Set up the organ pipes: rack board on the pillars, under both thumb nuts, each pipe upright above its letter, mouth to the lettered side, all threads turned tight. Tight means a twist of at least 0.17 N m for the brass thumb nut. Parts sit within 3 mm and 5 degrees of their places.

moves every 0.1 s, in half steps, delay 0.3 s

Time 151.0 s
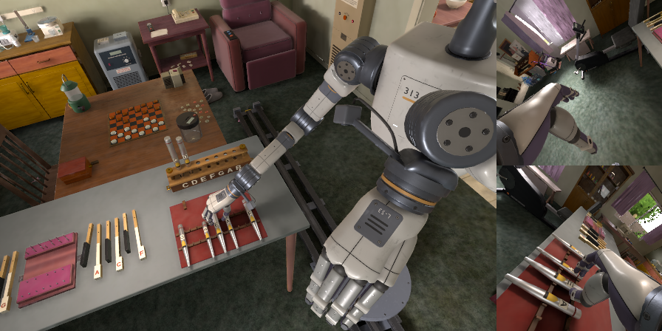C548 R449732394480598494408479468031t515524624i524569625m507570625r490540566l479539560e539674462 L523595287500600500575500567096t515512623i521394624m504394625r487393622l472396602e610579268

hold
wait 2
R498510499
R496522500
R494538500
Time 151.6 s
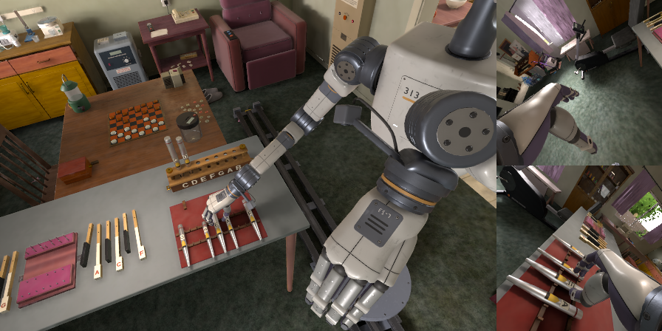C548 R449732394480598493408479468031t515524624i524569625m507570625r490540566l479539560e539674462 L523595287500600500575500567096t515512623i521394624m504394625r487393622l472396602e610579268

R491544496
R493540497501500498500
R494530498t500505500i500495500m500494500
R496516499m500490500
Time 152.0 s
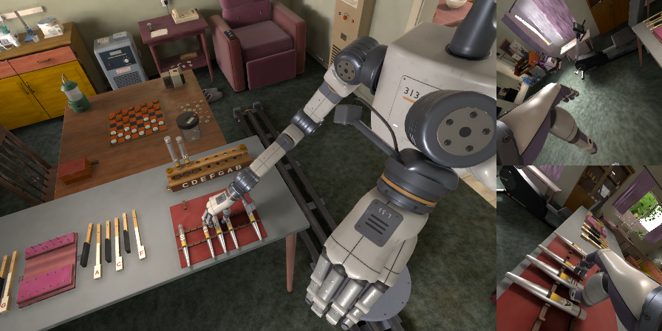C548 R448737394480598493408479468031t515524624i524569625m507570625r490540566l479539560e539675461 L523595287500600500575500567096t515512623i521394624m504394625r487393622l472396602e610579268

R500508500t500505500i500494500m500495500
Rt500504500i500494500m500495500
Rt500501500i500499500m500499500
Rt501508498i499496498m499495498r500500499l500500499
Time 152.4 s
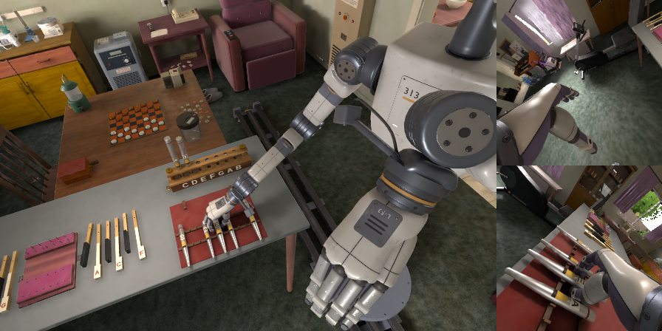C548 R447742393481598493408480468024t515527624i524566626m507565625r490540566l479539560e538676457 L523595287500600500575500567096t515512623i521394624m504394625r487393622l472396602e610579268

R500502500t502517495i499493497m499492496r500500497l501500497
Rt502522492i499490496m499489495
Rr500500497
Rt502521493i498490497m500489496r500500497l501500498
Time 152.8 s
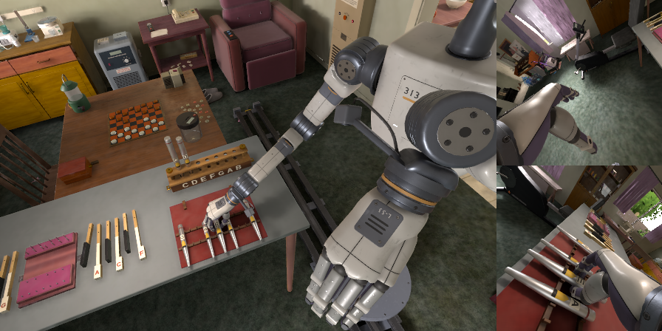C548 R447742393481598493408480468018t515529624i523562625m506562625r490540565l478539559e538676457 L523595287500600500575500567096t515512623i521394624m504394625r487393622l472396602e610579268

Rl500500498
Rr500500497l500500498
R500492500r500500497l500500498
R500476500
R497456507506500502500t501521493i499490497r500501497l500501498
